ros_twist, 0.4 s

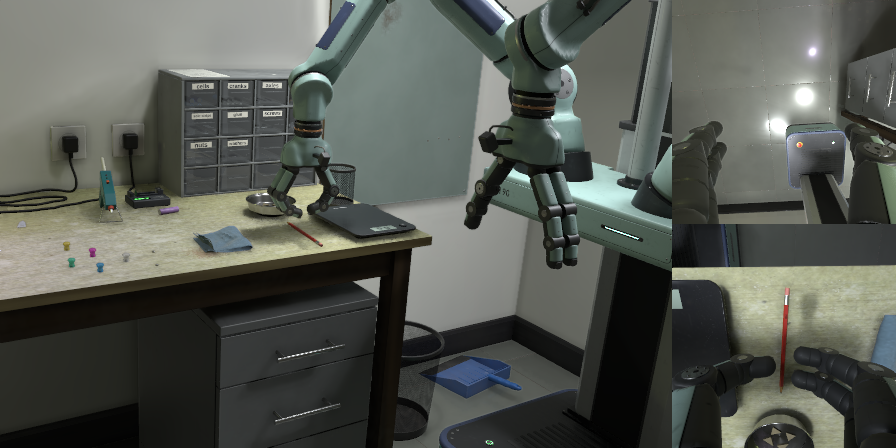R 560 -408 47, 0 0 -100, 100 -7 0, 19, tips 0 -21 158, 15 20 160, -15 20 160. L 580 235 199, 0 0 -100, 0 -100 0, 152, tips 0 92 177, 15 -91 178, -15 -91 178. Camera 1405 999 532, -53 -80 -29, -84 54 6

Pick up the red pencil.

right_twist: {linear: {x: 0.000, y: 0.000, z: -0.009}, angular: {x: 0.01, y: 0.01, z: 0.01}}
right_gripper: {position: 0.018}
right_thumb: {thumb_x: 0.000, thumb_y: 0.000, thumb_z: 0.000}
right_index: {index_x: 0.000, index_y: 0.000, index_z: 0.000}
right_middle: {middle_x: 0.000, middle_y: 0.000, middle_z: 0.000}
left_twist: {linear: {x: 0.000, y: 0.000, z: 0.000}, angular: {x: 0.00, y: 0.00, z: 0.00}}
left_gripper: {position: 0.152}
left_thumb: {thumb_x: 0.000, thumb_y: 0.000, thumb_z: 0.000}
left_index: {index_x: 0.000, index_y: 0.000, index_z: 0.000}
left_middle: {middle_x: 0.000, middle_y: 0.000, middle_z: 0.000}
